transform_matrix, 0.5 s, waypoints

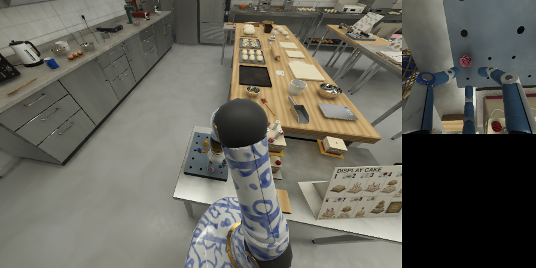R 394 156 101, 0 -1 -100, 84 -54 0, 41, tips 0 -29 146, 24 14 146, -25 14 147. Base. Camera 16 165 800, 64 12 -76, 18 -98 0
matrix: 0.545 0.839 -0.003 0.394 0.839 -0.545 -0.008 0.156 -0.008 0.002 -1.000 0.101; gripper: 0.041; thumb: 0.000 -0.029 0.146; index: 0.024 0.014 0.146; middle: -0.025 0.014 0.147
base: 0.000 0.000 0.000

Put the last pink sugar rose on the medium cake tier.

matrix: 0.530 0.848 -0.004 0.388 0.848 -0.530 0.001 0.173 -0.002 -0.004 -1.000 0.082; middle: -0.024 0.014 0.147
